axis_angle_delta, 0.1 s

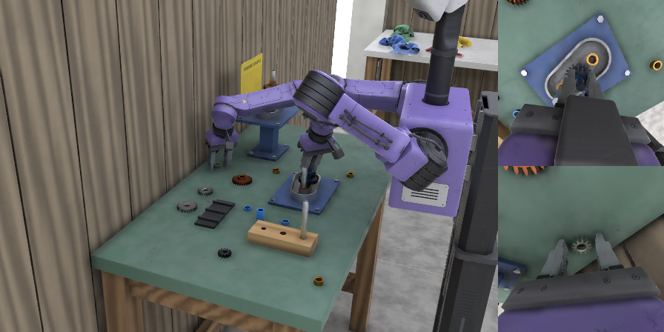R 697 -125 17, 17 -17 -97, 72 69 1, 47. L 378 -40 90, 24 -27 -93, -75 -66 0, 21. Base. Camera 96 1508 807, 26 -87 -42, -95 -30 2

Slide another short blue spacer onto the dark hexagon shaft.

right position: 0.0 0.0 0.0; rotation: -0.92 0.39 0.00 0.5; gripper: 2.9
left position: 0.0 0.0 0.0; rotation: 0.98 -0.17 -0.06 0.1; gripper: 3.1
